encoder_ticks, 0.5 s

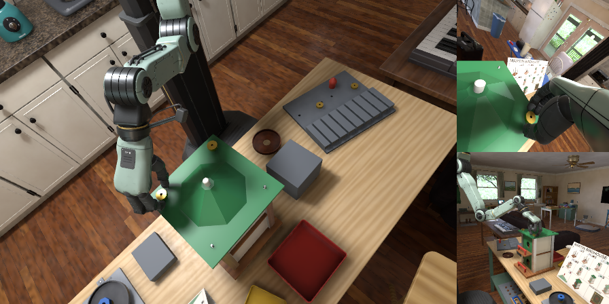R joints 58 20 99 -6 -82 10, 406 -523 342, 0 0 -100, 36 -93 0, 30, tips 19 31 149, 31 80 150, 9 81 150, -13 49 79. Torso joints 826. Base. Camera 770 -559 915, -43 31 -85, 78 60 -18
2706,2276,3171,1975,1110,2158,30,19,31,149,31,80,150,9,81,150,-13,49,79,826,0,0,2048

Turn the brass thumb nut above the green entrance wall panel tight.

2789,2309,3116,2238,1094,1765,30,19,31,148,31,80,150,9,80,150,-13,49,79,826,0,0,2048
